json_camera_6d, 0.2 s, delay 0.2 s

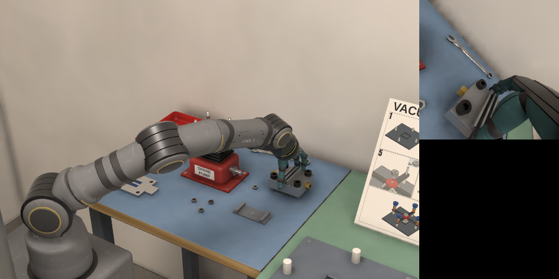R 201 91 1739, 4 85 52, 57 -45 69, 81, tips 12 -11 103, 17 89 104, 3 89 105. Camera 1847, -4 -85 -52
{"arm": {"position": [0.201, 0.091, 1.739], "rotation": [-0.824, -0.269, 0.499, 0.566, -0.450, 0.691], "gripper": 0.081, "thumb": [0.012, -0.011, 0.103], "index": [0.017, 0.089, 0.104], "middle": [0.003, 0.089, 0.105]}}

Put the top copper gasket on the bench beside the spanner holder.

{"arm": {"position": [0.181, 0.046, 1.719], "rotation": [-0.798, -0.288, 0.529, 0.601, -0.437, 0.669], "gripper": 0.081, "thumb": [0.013, -0.010, 0.103], "index": [0.017, 0.089, 0.104], "middle": [0.003, 0.090, 0.105]}}
